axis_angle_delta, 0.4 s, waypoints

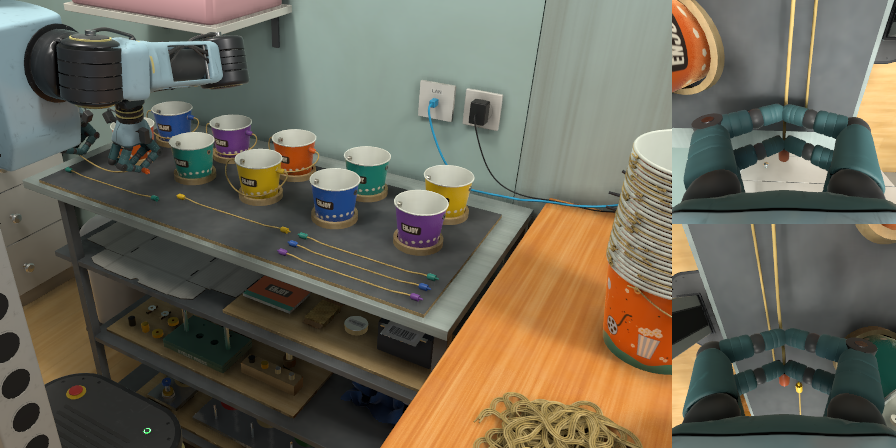R 374 52 58, 3 9 -100, 100 -9 2, 0, tips 19 -5 110, 19 7 110, -19 7 109, -19 -7 109. L 382 262 45, 4 -9 -100, -100 0 -4, 0, tips 19 4 110, 19 -7 111, -19 -7 110, -19 7 110. Base. Camera -575 -1047 707, 75 44 -50, 51 -86 1

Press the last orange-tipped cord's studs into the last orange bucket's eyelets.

right position: 0.4 0.3 3.5; rotation: 0.12 -0.18 -0.98 28.0; gripper: 0.0; thumb: 0.0 0.4 -0.3; index: 0.0 -0.6 -0.4; middle: 0.0 -0.3 -0.3; ring: 0.0 0.4 -0.3
left position: -0.9 0.6 4.5; rotation: 0.10 -0.99 0.11 7.5; thumb: 0.0 -0.5 -0.3; index: 0.0 0.7 -0.5; middle: 0.0 0.5 -0.3; ring: 0.0 -0.5 -0.3
base: 0.0 0.0 0.0
